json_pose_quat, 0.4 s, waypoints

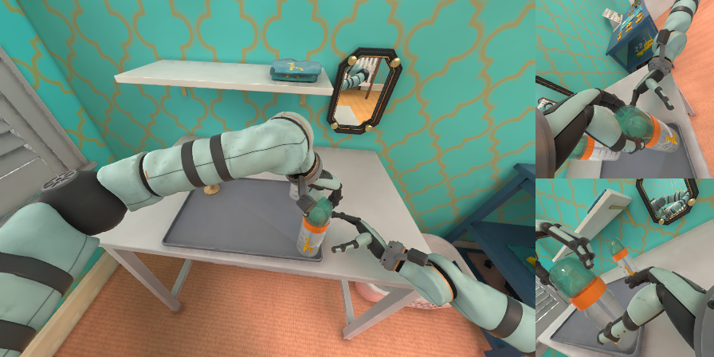R 463 -201 93, 20 97 -17, 98 -20 -1, 81, tips 13 -11 103, 18 89 104, 4 90 105. L 471 -153 173, 0 0 -100, -33 95 0, 51, tips 12 -7 105, 18 -71 105, 4 -70 105. Camera 217 -10 489, 75 -8 -66, -9 -100 2
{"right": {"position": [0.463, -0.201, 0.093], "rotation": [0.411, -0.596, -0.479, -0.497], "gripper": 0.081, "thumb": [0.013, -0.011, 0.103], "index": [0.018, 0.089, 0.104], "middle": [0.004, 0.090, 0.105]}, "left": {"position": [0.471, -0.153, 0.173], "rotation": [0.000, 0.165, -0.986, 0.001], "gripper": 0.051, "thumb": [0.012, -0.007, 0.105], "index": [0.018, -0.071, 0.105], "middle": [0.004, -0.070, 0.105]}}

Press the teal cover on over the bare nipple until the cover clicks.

{"right": {"thumb": [0.013, -0.010, 0.103], "middle": [0.003, 0.090, 0.105]}, "left": {"position": [0.471, -0.153, 0.163], "rotation": [0.001, 0.165, -0.986, -0.001], "gripper": 0.035, "thumb": [0.015, -0.039, 0.097], "index": [0.018, -0.050, 0.101], "middle": [0.003, -0.060, 0.103]}}
